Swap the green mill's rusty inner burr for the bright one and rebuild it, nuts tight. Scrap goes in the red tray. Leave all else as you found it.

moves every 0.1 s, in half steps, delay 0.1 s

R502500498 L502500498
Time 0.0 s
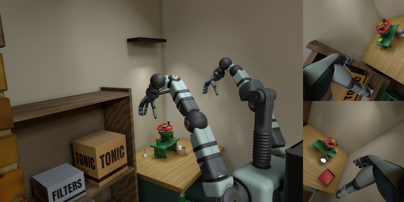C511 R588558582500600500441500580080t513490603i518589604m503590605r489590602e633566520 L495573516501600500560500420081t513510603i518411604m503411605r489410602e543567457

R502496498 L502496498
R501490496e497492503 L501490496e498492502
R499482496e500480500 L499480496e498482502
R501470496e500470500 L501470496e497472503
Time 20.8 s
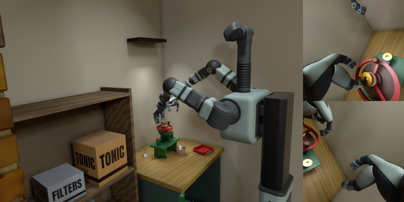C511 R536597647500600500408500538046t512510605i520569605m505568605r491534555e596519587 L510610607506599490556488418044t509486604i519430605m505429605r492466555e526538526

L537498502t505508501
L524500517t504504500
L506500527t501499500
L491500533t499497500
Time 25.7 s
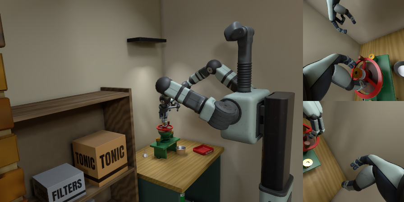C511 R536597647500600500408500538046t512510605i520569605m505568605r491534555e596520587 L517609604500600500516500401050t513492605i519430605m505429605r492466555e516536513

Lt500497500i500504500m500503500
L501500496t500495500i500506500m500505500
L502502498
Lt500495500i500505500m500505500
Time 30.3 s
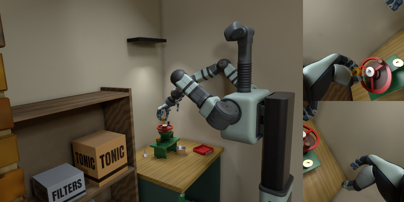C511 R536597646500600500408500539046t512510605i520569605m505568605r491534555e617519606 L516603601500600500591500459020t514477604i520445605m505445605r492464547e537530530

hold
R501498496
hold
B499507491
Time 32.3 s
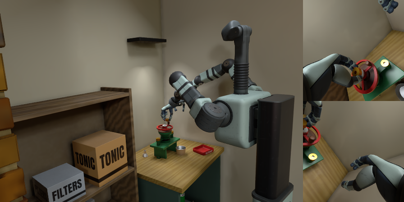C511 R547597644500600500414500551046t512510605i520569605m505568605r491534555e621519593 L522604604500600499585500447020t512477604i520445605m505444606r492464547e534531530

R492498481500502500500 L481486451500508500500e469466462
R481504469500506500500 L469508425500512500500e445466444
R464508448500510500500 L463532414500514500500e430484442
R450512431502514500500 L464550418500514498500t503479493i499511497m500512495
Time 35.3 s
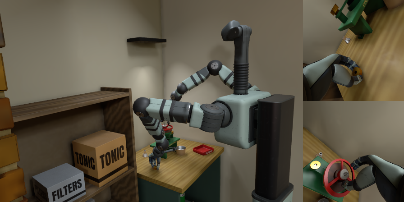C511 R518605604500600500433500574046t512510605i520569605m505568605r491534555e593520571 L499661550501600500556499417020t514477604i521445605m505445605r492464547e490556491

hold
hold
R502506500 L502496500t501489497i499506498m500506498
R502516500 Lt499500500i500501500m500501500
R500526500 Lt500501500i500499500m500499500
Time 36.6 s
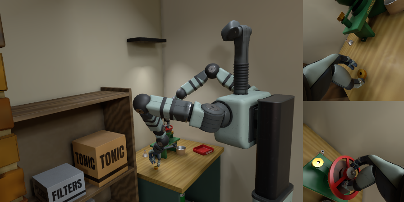C511 R517614604500600500433500574046t512510605i520569605m505568605r491534555e590525573 L499655550500600500556500417039t513487604i520435605m506435605r492465550e490552490

hold
Lr500501503
hold
Rt500503500i500498500m500498500 Lt500502500i500498500m500498500
Rt500507500i500495500m500495500 Lt500505500i500495500m500495500
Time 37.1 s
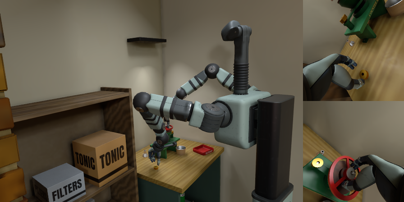C511 R517614604500600500433500574046t512510605i520569605m505568605r491534555e590525573 L499653550500600500556500417040t512487604i520435605m506434605r492466555e490550489

Rm500495500 Lt500506500i500494500m500494500
Ri500495500m500495500
Rt501505500i500496500m500495500
Rt501505500i500496500m500495500
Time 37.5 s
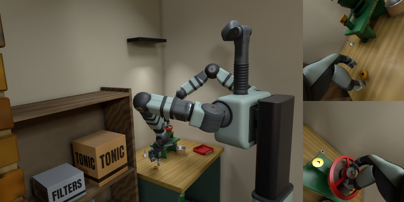C511 R517614604500600500433500574035t512516605i520564605m505563605r491534555e590525573 L499653550500600500556500417050t512492604i520429605m506429605r492466555e490550489

Rt501505500i500496500m500495500
Rt500505500i500498500m500495500
Rt500504500i500501500m500495500
Rt501507498i500497499m500497499
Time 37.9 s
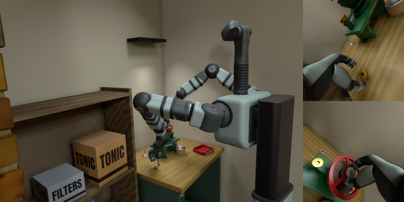C511 R517614604500600500433500574028t512519605i520561605m505558606r491534555e590525573 L499653550500600500556500417052t512493604i520429605m506428605r492466555e490550489

Rt502520494i499490498m500492496r500501498
Rt504531488i499484496m499486494r500500497
Rm499486494
Rt502523492i499489497m500489495r500500498
Rr500500498
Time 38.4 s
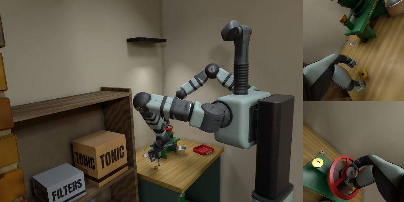C511 R517614604500600500433500574024t513522604i520559605m505557605r491534553e590525573 L499653550500600500556500417052t512493604i520429605m506428605r492466555e490550489

Rr500500498
R504496499r500500498 L504496499
R502488500 L505486505e500498498
R502476500r500501498 L507472513
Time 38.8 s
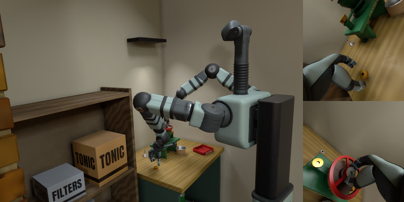C511 R517614604500600500433500574024t512521604i520559605m506557605r491534551e590525573 L499653550500600500556500417052t512493604i520429605m506428605r492466555e490550489

R504456499t503526490i498488497m499487495r500501498 L513450530
R507438503t504529488i498486496m499486494r500501498 L518432545
R524432515t504532486i498484495m499484493r500501498 L522422555
R545436527t504528489i498486496m499485494 L523418560
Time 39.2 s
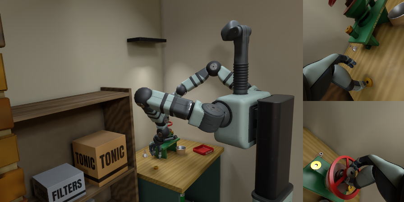C511 R517606604500600500433500574024t512522604i520559605m506557605r491535549e593520571 L501643556500600500556500417052t512493604i520429605m506428605r492466555e493544492

R564468539t504531487i497484496m499484493r500501499 L524420564
R576504547 L524424564
R576532547 L525426566
R571546544i498484495 L525428568500500502500e539472537
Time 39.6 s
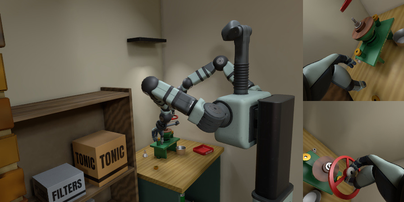C511 R529599612500600500433500574023t512522604i520559605m506557605r491536547e604514575 L506626570500600500556500417052t512493604i520429605m506428605r492466555e501532500

R566558539 L526430570e540478540
R561564536e524530552 L526432572e544482544
R554570533 L527442576
R550576530 L528454580
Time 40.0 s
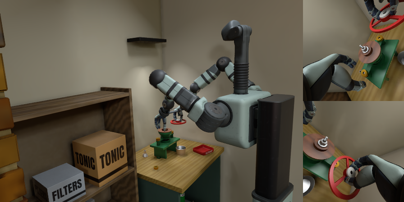C511 R543612621500600500433500574023t512522604i520559605m506557605r491536547e611517585 L511611586500600500556500417052t512493604i520429605m506428605r492466555e510526508

R544580525 L526488574
R537582521 L521524561
R531586518 L512538536
R523588513 L504534509
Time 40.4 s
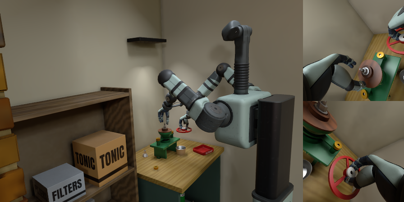C511 R553630627500600500433500574023t512522604i520559605m506557605r491536547e612527594 L517608602500600499556499417052t512493604i520429605m506428605r492466555e520529520

R518586506 L499518496
R513584503
R508572500
R504558499
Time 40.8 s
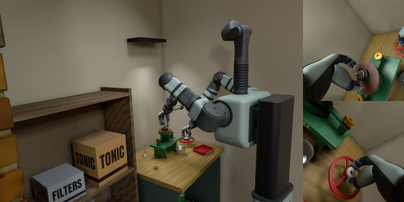C511 R557650630500600500433500574023t512522604i520559605m506557605r491536547e609541601 L517613604500600500556500417052t512493604i520429605m506428605r492466555e520532522

R502534500 L502498498
R502518498
R499510496
R499508496
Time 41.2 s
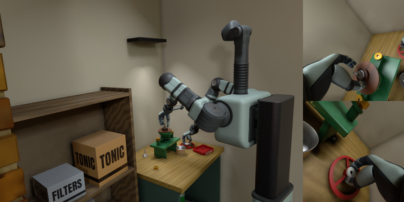C511 R558659631500600500433500574023t512522604i520559605m506557605r491536547e607549602 L518613604500600500556500417052t512493604i520429605m506428605r492466555e521532523

hold
hold
R502502498
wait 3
L499500496
hold
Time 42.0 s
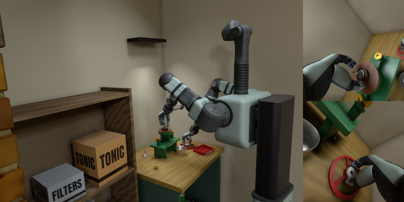C511 R558660630500600500433499574023t512522604i520559605m506557605r491536547e606550602 L518613604500600500556500417052t512493604i520429605m506428605r492466555e521532523

hold
hold
Rt502517495i499492498m499492497 L499510496
Rt499500500i500499500m500499500 L499520496
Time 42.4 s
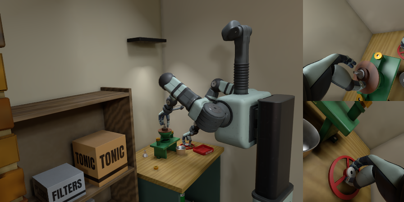C511 R558660630500600500433499574023t512522604i520559605m506557605r491536547e606550602 L517613604500600500556500417052t512493604i520429605m506428605r492466555e520532522

Rt500499500i500501500m500501500 L499526496
L500524498
Rt501500500i500501500m500501500 L500514498
R503498497i500501500m500501500
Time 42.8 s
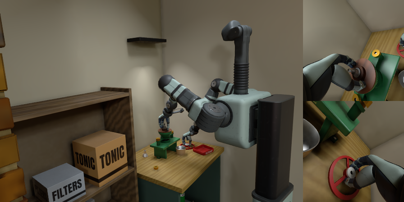C511 R558660630500600500433500574027t512519605i520561605m505559605r491536547e606550602 L517619604500600500556500417052t512493604i520429605m506428605r492466555e520535524

R503492495t500496500i500505500m500505500
R502484498t500491500i500510500m500509500r500499504
R500468498t500489500i499512500m500509500
R502458498t500493500i500506500r500499504
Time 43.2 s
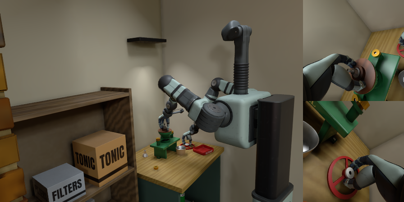C511 R558658630500600500433500574039t512514605i520568605m505565605r491535549e607548602 L517619604500600500556500417052t512493604i520429605m506428605r492466555e520535524

R502462498i500501500m500502500r500499504
R502474498t501500500i500497500r500499504
R500488498t500501500i500497500r500499504
R500496498
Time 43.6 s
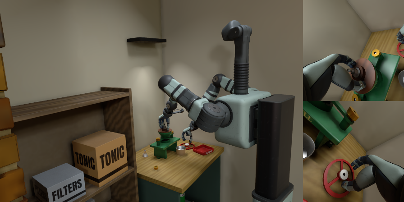C511 R558651630500600500433500574047t513509605i520570605m505569605r491534554e609542601 L517619604500600500556500417052t512493604i520429605m506428605r492466555e520535524

hold
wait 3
R499498496
hold
R499498496
